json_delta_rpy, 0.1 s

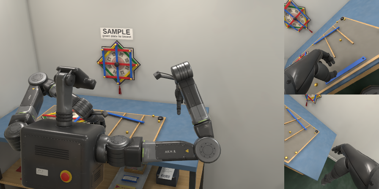R 365 -413 277, 0 0 -100, 100 0 0, 96, tips 15 -12 123, 21 106 124, 4 106 125, -13 107 122, -28 104 102. L 371 -3 72, -1 0 -100, -100 5 1, 22, tips 15 -28 124, 24 -66 125, 6 -66 125, -10 -41 66, -22 -39 59. Base. Camera -836 -599 853, 88 27 -39, 28 -96 -3

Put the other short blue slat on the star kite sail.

{"left": {"position": {"x": -3.0, "y": -3.1, "z": -6.5}, "rotation": {"roll": 0.1, "pitch": 0.2, "yaw": 1.2}}}
